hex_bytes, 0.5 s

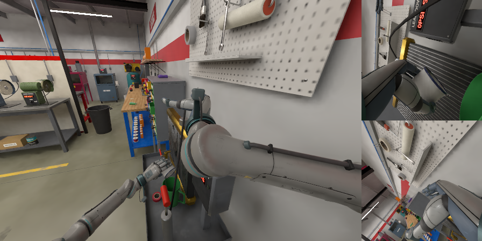R 2 85 390, -65 -13 75, 76 -7 65, 93, tips 16 -10 122, 22 103 119, 4 105 123, -13 105 120, -28 102 98. L -89 572 605, 57 37 73, -57 82 3, 75, tips 17 -2 123, 21 -92 122, 3 -91 123, -13 -89 119, -28 -92 103. Head 11 23. Camera 821, 0 39 92, 100 0 0

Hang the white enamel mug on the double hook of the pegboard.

42E94F6A363E9CB6B10008008008008008008008008008008008008008008008005335996C68DDA184185BE7F67ED7F880080080080080080080180F7FE800800800800800
